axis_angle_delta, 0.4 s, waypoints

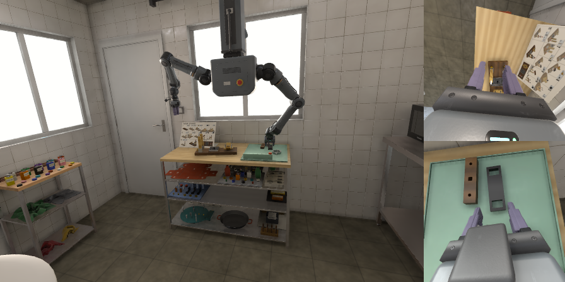R 388 -231 67, 69 5 -73, 11 -99 3, 58. L 169 619 415, 0 1 -100, 100 0 0, 40. Base. Camera -1673 -372 655, 91 32 -25, 32 -95 -7

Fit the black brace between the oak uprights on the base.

right position: 1.1 -0.6 -0.8; rotation: 0.43 -0.46 -0.78 3.0
left position: 0.0 0.0 0.1; rotation: -0.97 0.24 -0.03 0.2; gripper: 3.9
base: 0.0 0.0 0.0
